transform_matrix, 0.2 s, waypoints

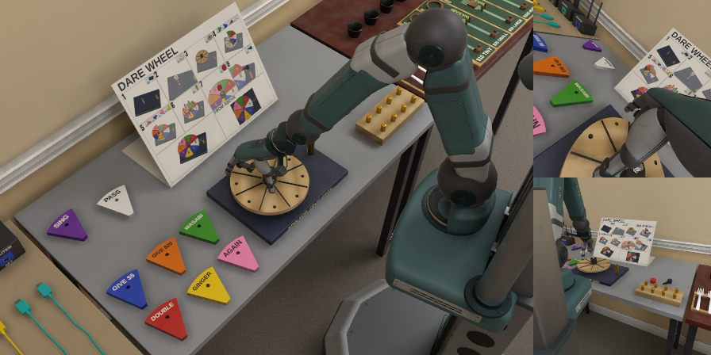R 513 94 95, 1 12 -99, 100 1 1, 71, tips 15 -12 123, 15 106 124, 6 43 74. Base. Camera 52 850 1224, 30 -54 -78, -88 -47 -1
matrix: -0.008 1.000 0.006 0.513 0.993 0.007 0.116 0.094 0.116 0.007 -0.993 0.095; gripper: 0.071; thumb: 0.015 -0.012 0.123; index: 0.015 0.106 0.124; middle: 0.006 0.043 0.074
base: 0.000 0.000 0.000

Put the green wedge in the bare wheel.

matrix: 0.061 0.998 0.018 0.539 0.968 -0.063 0.242 0.149 0.242 0.003 -0.970 0.084; thumb: 0.015 -0.012 0.122
